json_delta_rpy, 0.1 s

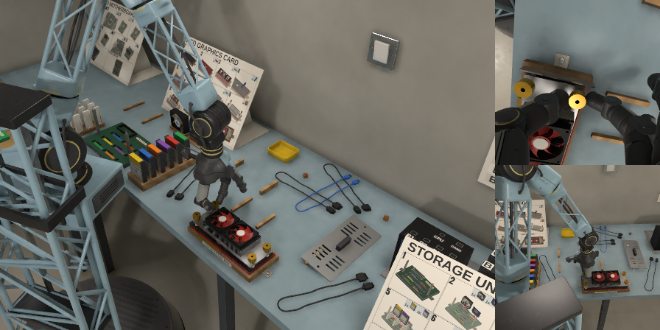R 220 -379 70, 0 0 -100, 97 -23 0, 20, tips 0 -23 175, 30 95 176, 0 20 178, -30 99 175. Base. Camera -694 -833 983, 74 29 -61, 36 -93 0

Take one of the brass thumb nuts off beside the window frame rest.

{"arm": {"position": {"x": -0.5, "y": -0.5, "z": 0.1}, "rotation": {"roll": 0.0, "pitch": 0.0, "yaw": -9.8}, "grip": 0.17, "thumb": {"thumb_x": 0.0, "thumb_y": -0.9, "thumb_z": 0.0}, "middle": {"middle_x": 0.0, "middle_y": 1.2, "middle_z": -0.1}}}
